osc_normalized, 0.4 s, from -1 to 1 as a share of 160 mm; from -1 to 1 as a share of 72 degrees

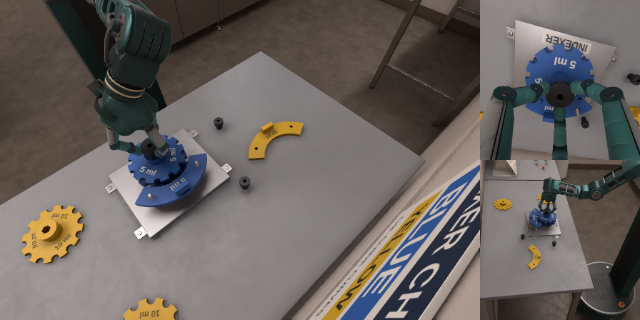R 554 -145 125, 0 0 -100, 28 96 0, 33, tips 0 -25 151, 21 12 151, -22 12 151. Base. Camera 932 -194 575, -42 32 -85, 65 76 -3

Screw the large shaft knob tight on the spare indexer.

[-0.004, -0.006, -0.001, -0.007, -0.005, -0.227, 0.75, 0.000, 0.000, 0.000, 0.000, 0.000, 0.000, 0.000, 0.000, 0.000, 0.000, 0.000, 0.000]
